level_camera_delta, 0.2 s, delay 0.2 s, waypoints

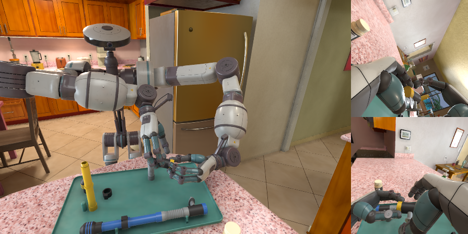R -39 393 585, 39 90 -21, -21 -13 -97, 83, tips 21 6 153, 30 107 154, 6 112 154. L 1 413 567, -99 -14 7, 9 -11 99, 26, tips 14 -33 152, 30 -76 153, 6 -82 154. Camera 585, 1 38 93, 100 -2 0

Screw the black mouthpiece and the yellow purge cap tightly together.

R493481509501500500498t500501501i500500501m500497501 L500500500500500500486t509478495i499511497m500510497
